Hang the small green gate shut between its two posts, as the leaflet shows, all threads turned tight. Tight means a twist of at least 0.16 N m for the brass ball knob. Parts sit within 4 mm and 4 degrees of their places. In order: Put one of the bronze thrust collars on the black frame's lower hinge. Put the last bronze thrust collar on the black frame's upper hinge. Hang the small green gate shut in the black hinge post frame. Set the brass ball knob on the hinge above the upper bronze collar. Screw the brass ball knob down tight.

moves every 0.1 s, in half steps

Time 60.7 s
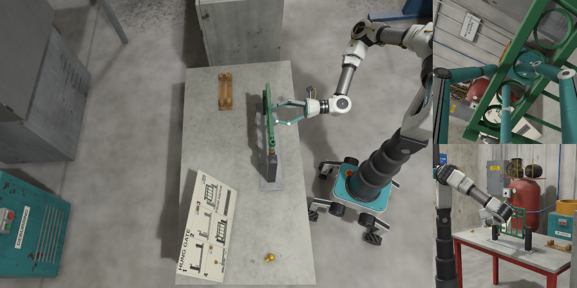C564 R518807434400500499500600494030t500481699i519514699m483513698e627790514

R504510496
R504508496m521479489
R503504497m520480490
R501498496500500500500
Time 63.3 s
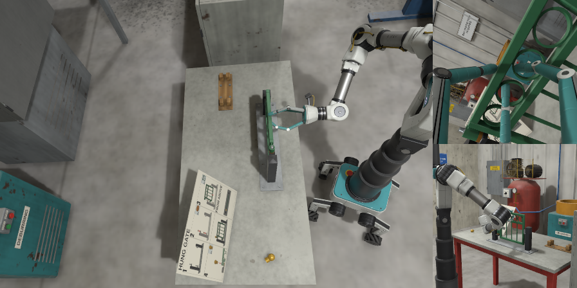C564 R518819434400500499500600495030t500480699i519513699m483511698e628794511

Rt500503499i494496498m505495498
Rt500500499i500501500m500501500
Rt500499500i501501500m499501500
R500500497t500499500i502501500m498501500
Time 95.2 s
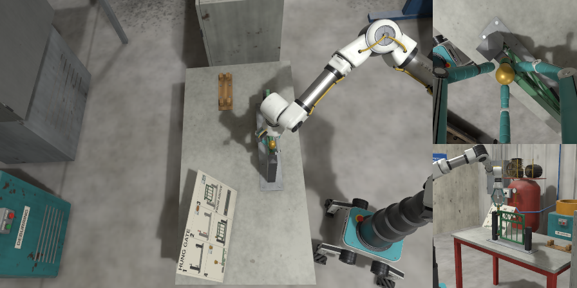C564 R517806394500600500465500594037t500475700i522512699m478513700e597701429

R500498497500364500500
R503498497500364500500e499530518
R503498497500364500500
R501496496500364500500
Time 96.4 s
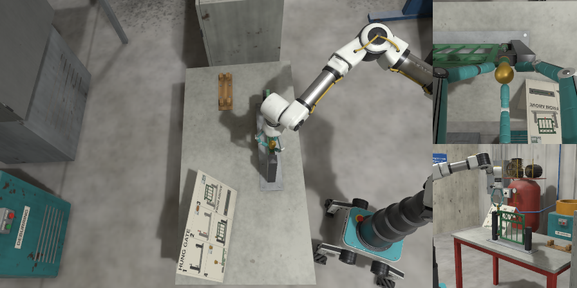C564 R517805394500600500449500414037t500475700i522512699m478513700e597714437

R500498497500364500500
R500496497500364500500
R501498496500364500500e497524506
R503498497501364499500
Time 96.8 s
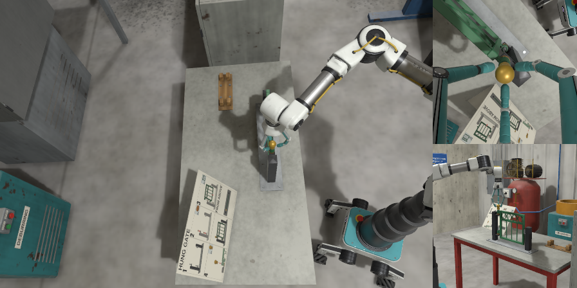C564 R517806394500600500525500403037t500475700i522512699m478513700e597718438

R503498497501364501500e499516504
R503498497501364501500
R503498497500364500500e501512504
R500496497500364500500
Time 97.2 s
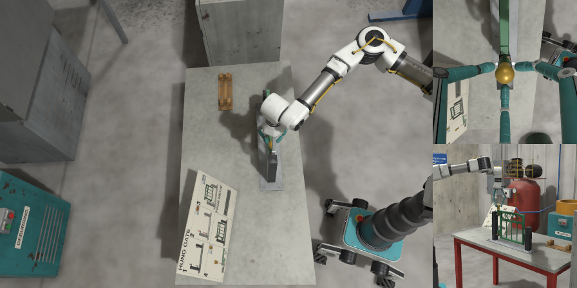C564 R517806394500600500586500449037t500475700i522512699m478513700e597720439

R500498497500388500500
R500498497500430500500
R503498497500468500500
hold
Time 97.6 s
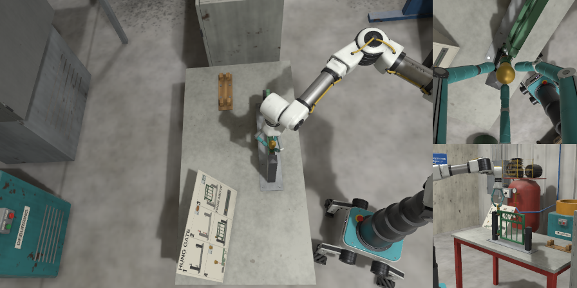C564 R517805394500600500600500497037t500475700i522512699m478513700e597722439

hold
hold
Rt500503500i498499500m503498500
Rt500506500i496498500m505497500
hold
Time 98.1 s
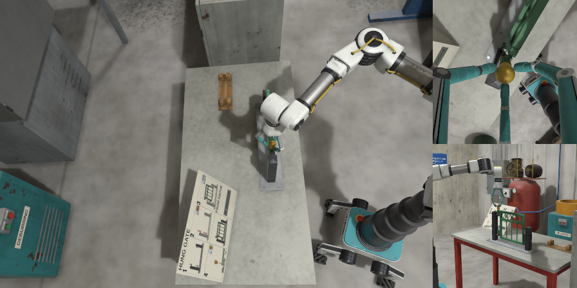C564 R517805394500600500600500497031t500479700i520511699m482511700e597722439

Rt500506500i496498500m505497500
Rt500504499i496498499m505497499
Rt500509497i489494497m511493496
Rt500514495i483490494m517490493
Rt500510497i488493496m512493495
R501498499500508500500t500509497
R501496499500544500500i488493496e499496499
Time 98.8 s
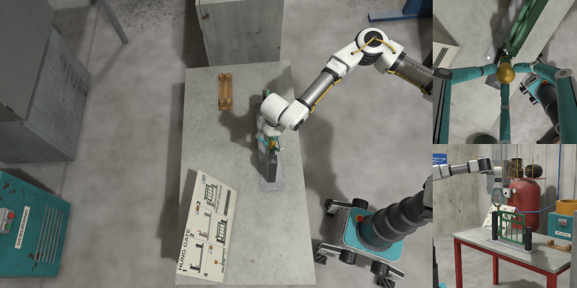C564 R517806394500600500600500494027t500481699i518511699m484510700e597722439

R501496499500588500500
R501496499501620501500e499486496
R503496497501634501500
R503496497501638501500e500482494
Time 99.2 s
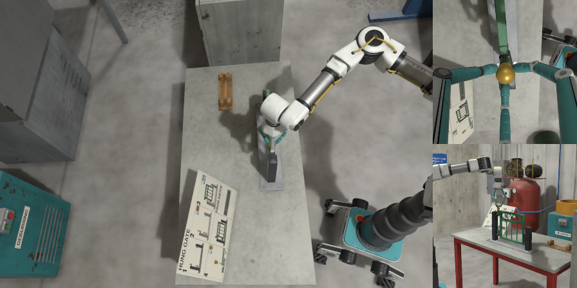C564 R517806394500600500576500435027t500480699i518510699m483510699e597720439

R503496497500640500500
R501496496500640500500e498484493
R501496496500640500500
R501496496500640500500e497484492
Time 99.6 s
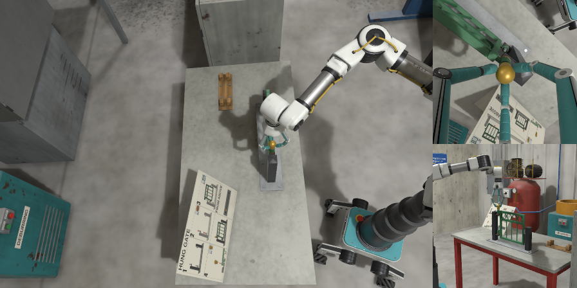C564 R517806395500600500505500400027t500480699i518510699m484510699e597717438

R501496496500640500500
R503496494500640500500e500480492
R503496494500640500500
R503496494501640501500e501474490
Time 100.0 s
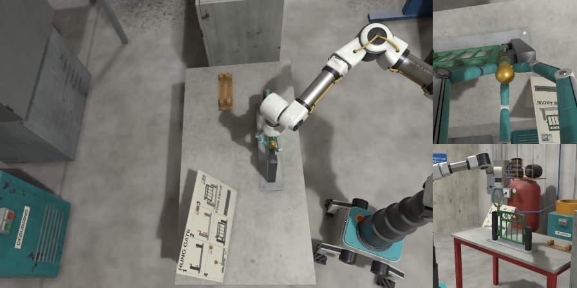C564 R517806395500600500432500427027t500480699i518510699m483509699e597714436

R503496494501640501500t500512496i485493495m514492495
R501496496501640501500t500514496i484492494m516491494e500476489
R501496496500640500500i483491494m517490494
R501496496499640501500e498476487
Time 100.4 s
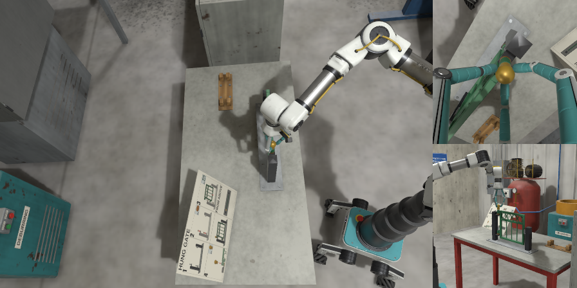C564 R517806395500600501401500488027t500480699i518510699m483510699e597710435

R500496494499640501500t500511497i486492495m514492495
R500494494501640501500t500513496i485491494m516491494
R500496494500640500500t500514496i484491494m517490494e495476482
R500494494500640500500
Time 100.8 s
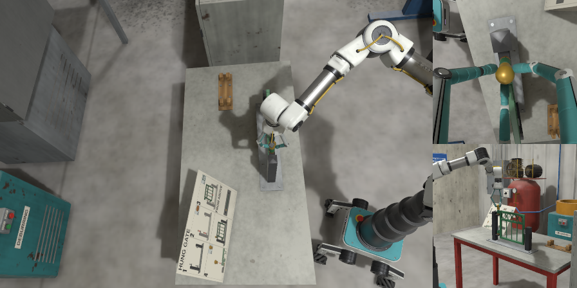C564 R517806395500600500429500571027t500480699i517510699m483509699e596706432

R500494494501640501500m518490493e498470479
R500494494501640501500
R499494496501640501500e498470476
R500494497501640501500
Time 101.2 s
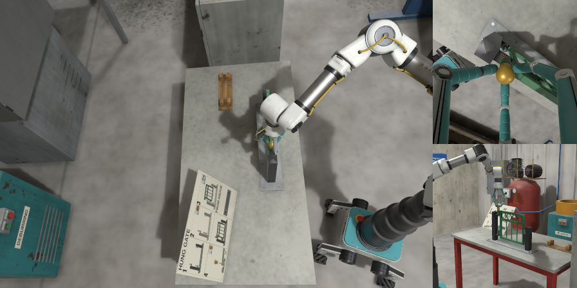C564 R517806394500600500502500600027t500481699i517511699m483510700e596701428

R500494497500634503500e500464472
R500494497499596501500
R500494497500554500500
R500494497500520500500t500512496i483489494
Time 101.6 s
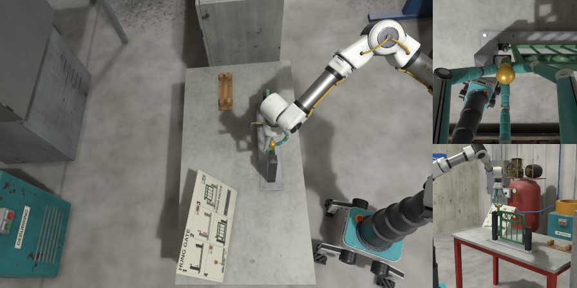C564 R517806394500600500551500586027t500481699i518511699m483510700e596696424

hold
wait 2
Rt500506498i491494497m509494497
Rt500501500i500500501m500500501
Rt500499500i501501500m499500500
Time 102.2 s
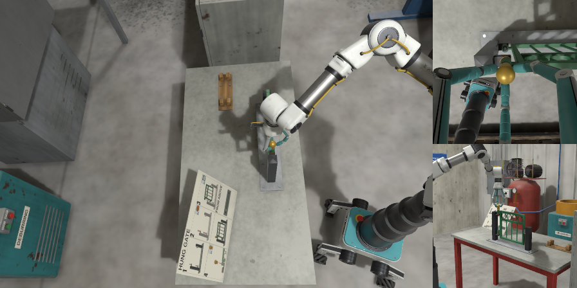C564 R517806394500600500552500585029t500480699i519512700m482511701e596696424

Rt500498500i501501500m499501500
Rt500498500i502501499m499500499
Rt500497500i502501500m499501499
Rt500497500i502501500m498501499
Ri501500500
Rm498501500
Rt500499500m499500500
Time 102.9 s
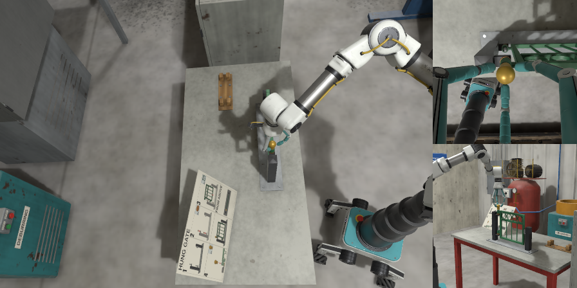C564 R517805394500600500552500585036t500476699i521513699m479513699e596696424

R503500497500492500500t500499500
R503500497500476500500
R501502499500448500500t500499500i501500500
R501500499500412500500e500528523
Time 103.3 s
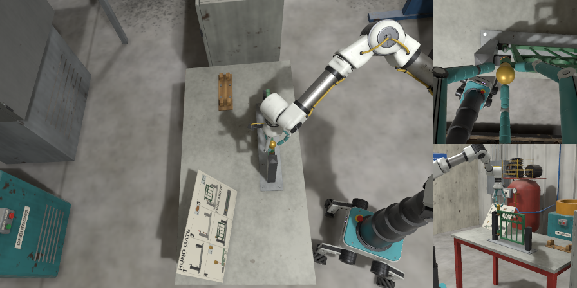C564 R517806394500600500541500591037t500475699i522513699m478513699e596697425

R501500499500384500500
R503498497500370500500e502534527
R503498497501366501500
R503498497500364500500e500532523
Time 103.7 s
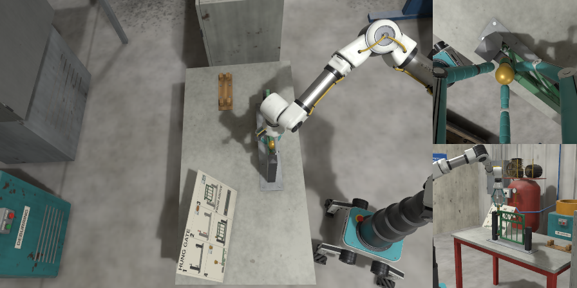C564 R517806395500600500474500597038t500474699i522513699m478513699e597702430

R501498496500362500500
R500498497500362500500e499532518
R500498497500362500500
R503498497500364500500e500528514
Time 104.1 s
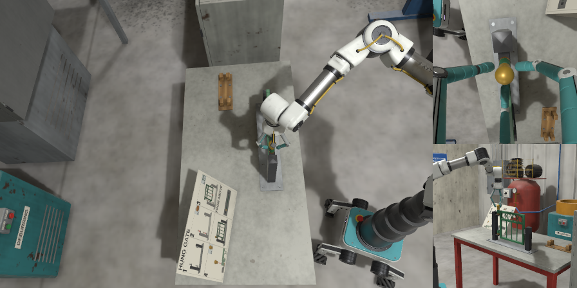C564 R517806394500600500418500557038t500474699i522513699m478513699e597707433

R503496497500364500500
R501498499500364500500
R500498497500362500500e497530511
R500498497503362500500
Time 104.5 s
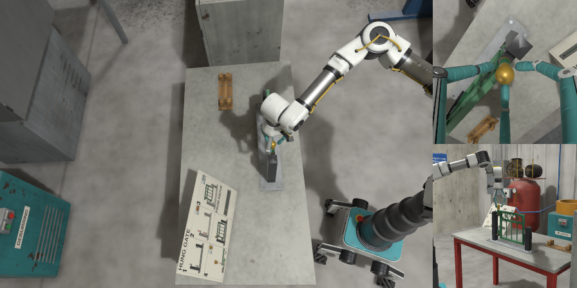C564 R517806394500600500404500473038t500474699i522513699m478513699e597712436

R501498496501362501500e499518507
R501496496500362500500
R503498497500364500500
R501498499501364499500e499526507
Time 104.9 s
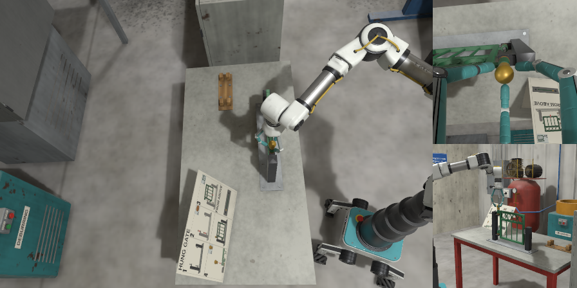C564 R517806394500600500443500418038t500474699i522513699m478513699e597715437

R501498499501364499500
R501498496500362500500e497516503
R501498496500362500500
R501498496500362500500
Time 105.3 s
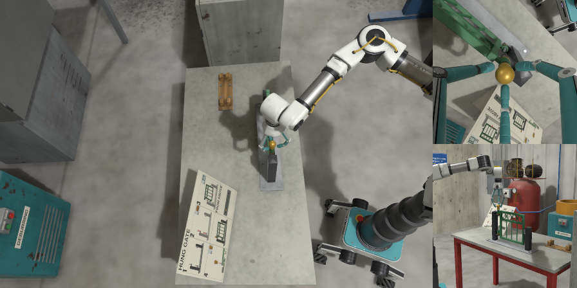C564 R517806394500600500528500404038t500474699i522513699m478513699e597718438

R503498497501362501500e500518506
R503498497501362501500
R503496497500362500500e501510504
R501496496500364500500
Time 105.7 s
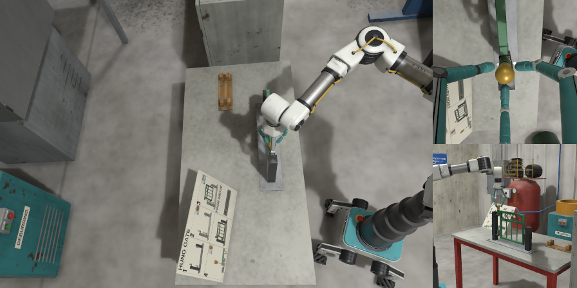C564 R517806394500600500588500452038t500474699i522513699m478513699e597721439

R500498497500388500500
R500500497500428500500
R501498499
hold
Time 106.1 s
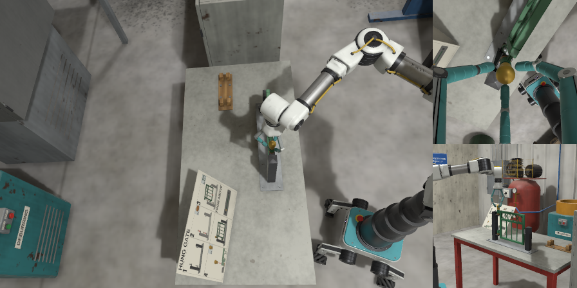C564 R517806394500600500600500500038t500474699i522513699m478513699e597722439

hold
hold
Rt500502500i498499500m502499500
Rt500504500i496498500m504497500
Rt500504500
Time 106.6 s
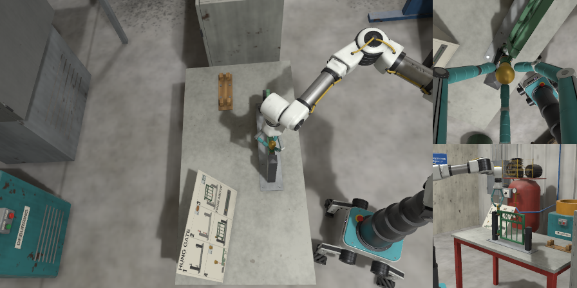C564 R517806394500600500600500501032t500477699i520511699m481511699e597722439

Rt500504500i496498500m504497500
Rt500504500i496498500m504498500
Rt500500501i499500500m501500500
Rt500505498i493496497m507496497
Rt500510497i486492495m514492495
R501498496500508500500t500514495i482489493m518489493
R501498496501544501500i483490494e501492499
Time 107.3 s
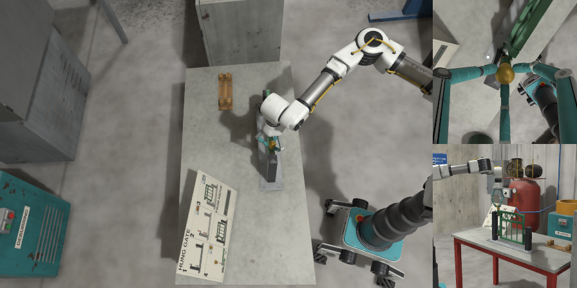C564 R517806394500600500600500499027t500480699i518510699m483510699e597722439

R501498496501588501500
R503496497500622500500t500512496i482491494
R503496497500636500500e499488496
R501496499500640500500
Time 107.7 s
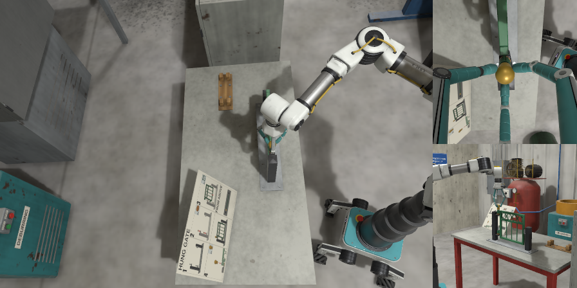C564 R517806394500600500578500437027t500480699i518510699m483510699e597721439

R501496496500640500500e500482494
R501496496500642500500
R503496497500642500500e500482494
R501496496500642500500
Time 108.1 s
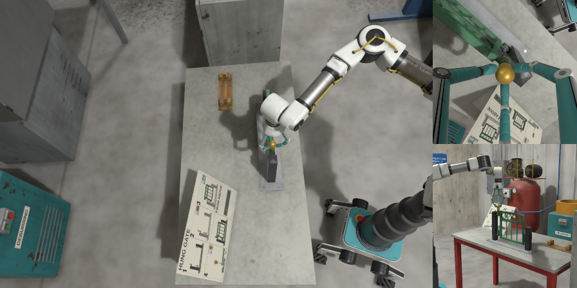C564 R517806394500600500518500402027t500480699i518510699m483510699e597718438

R501496496501640501500e498484493
R501496496500640500500e501480493
R501496496500642500500
R501496496500642500500
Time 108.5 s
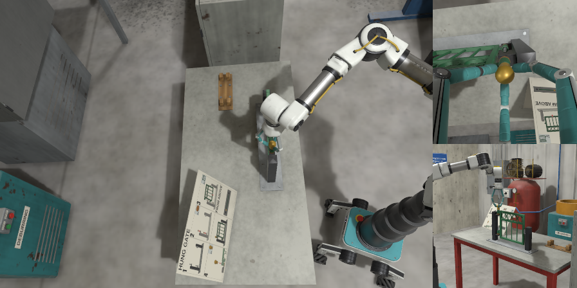C564 R517806395500600500434500425027t500480699i517510699m483509699e597714437

R501496496500642500500e500480492
R501496496500642500500
R501496496501642501500e498476487
R501496496501642501500
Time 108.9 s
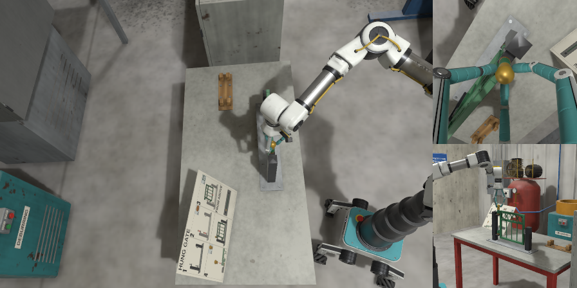C564 R517806395500600500400500497027t500480699i517510699m483509699e597711435

R501496496501640501500e500474486
R501496496500640500500
R501496496499640501500e501470484
R501496496499642501500
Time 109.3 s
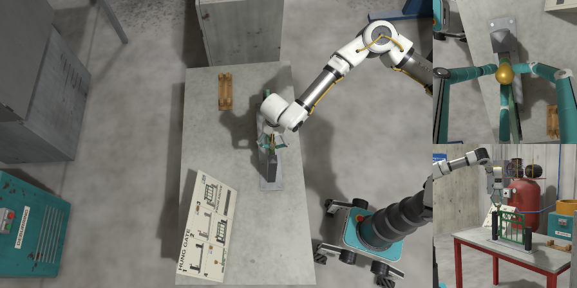C564 R517806395500600500429500570027t500480699i517510699m483509699e597706432

R501494496500642500500
R501496496500642500500e497472477
R501496496500642500500
R501494496501642501500
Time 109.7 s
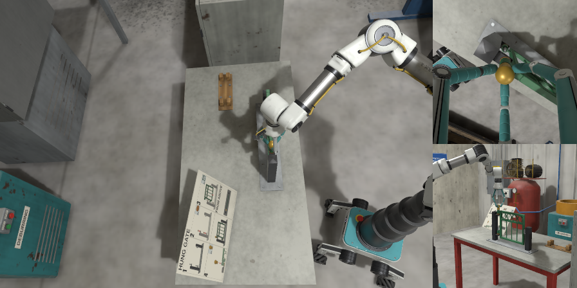C564 R517806394500600500502500600027t500481698i517510699m483510699e596701429

R501494496501634501500e498470473
R500494497500596500500
R500494497500552500500
hold
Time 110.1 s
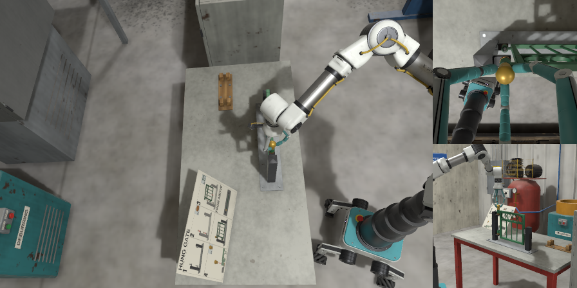C564 R517806394500600500551500586027t500481698i517510699m483510699e596697425

hold
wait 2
Rt500506498i491495497m509494497
Rt500499500i500500501m501500500
Ri501500500m499500500
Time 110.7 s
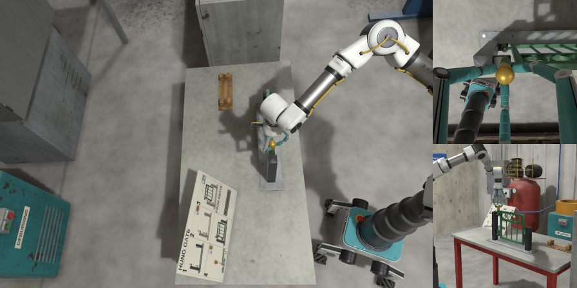C564 R517806394500600500552500586029t500479699i518511700m482511700e596697425

Rt500498500i501501500m499501500
R503498497t500498500i502501499m499501499
Rt500497500m499501499
Rt500499500i502501500
Ri502501500m498501500
R503500497500492500500t500499500
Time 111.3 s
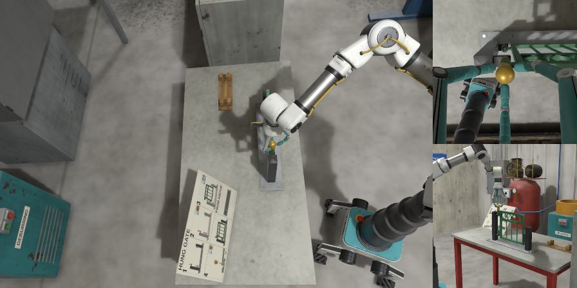C564 R517806394500600500552500586035t500477699i521512699m479512699e596697425

R503500497500478500500
R503500497500448500500t500498501
R503500497500412500500e499524518
R503500497500382500500
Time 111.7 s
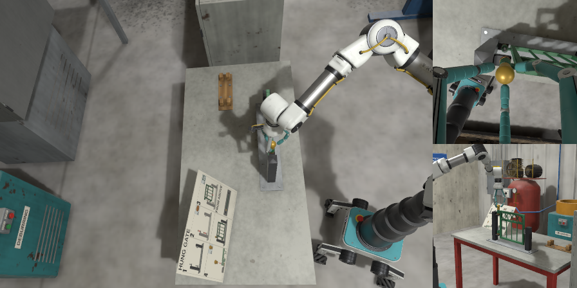C564 R517806394500600500536500593037t500475699i522513699m479513699e596699427

R501498496500368500500
R501498496500362500500e499536524
R500498497500360500500
R501498499500360500500e500532520
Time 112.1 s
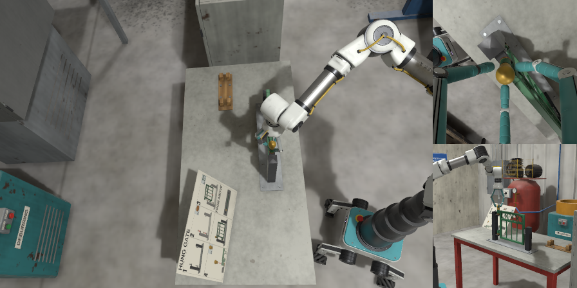C564 R517806394500600500454500589038t500475700i522513699m479513699e597704431

R503498497500360500500
R503498497500360500500e502526516
R501498496501360501500
R500496497500360500500
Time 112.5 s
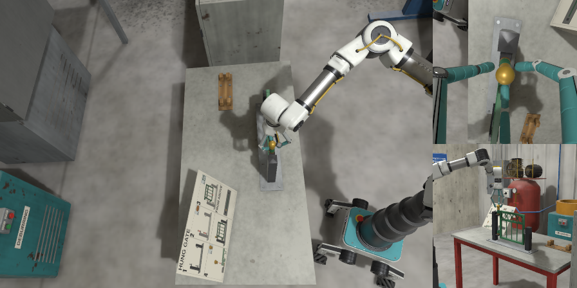C564 R517806394500600500404500528038t500475700i522513699m479513699e597708434

R500498497500360500500e499530513
R501498499501360499500
R500498497500360500500e500522508
R503498497500360500500
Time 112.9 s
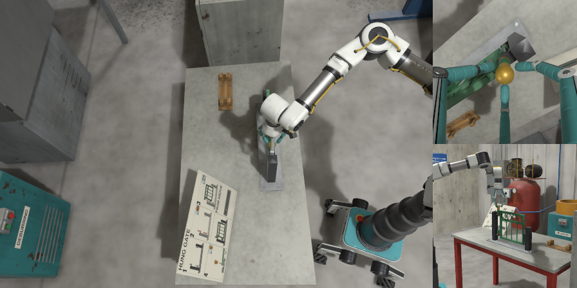C564 R517806394500600500413500450038t500475700i522513699m479513699e597713436

R501498496500360500500
R503498497501360501500e500520508
R501498496501360501500
R501498496501360501500
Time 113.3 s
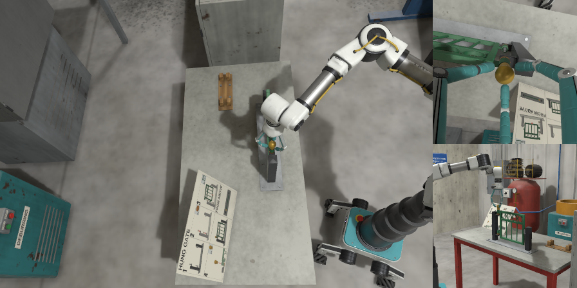C564 R517806394500600500476500403038t500475700i522513699m479513699e597716438

R501498496501360499500e499520504
R501498499501360499500
R501496499501360499500e501514504
R501498496500360500500
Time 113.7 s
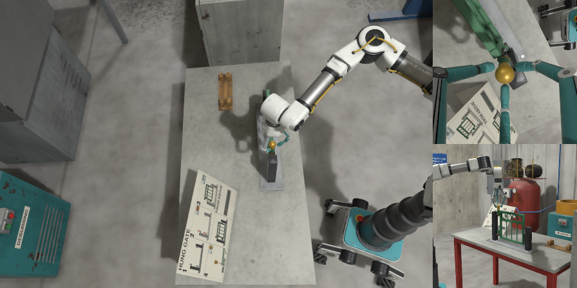C564 R517806394500600500553500415038t500475700i522513699m479513699e597719438

R503498497500360500500e503514506
R503498497500360500500
R501498499500360500500
R500498497500384500500e500512503
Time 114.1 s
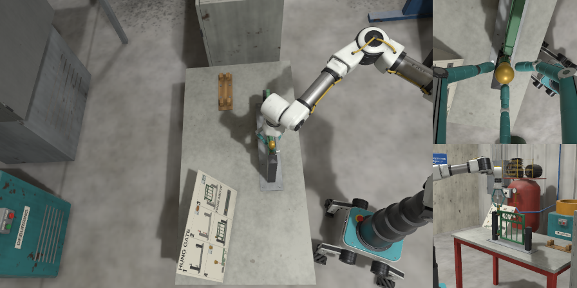C564 R517806394500600500598500479038t500475700i522513699m479513699e597722439

R500498497500428500500
hold
R503498497501490501500
hold
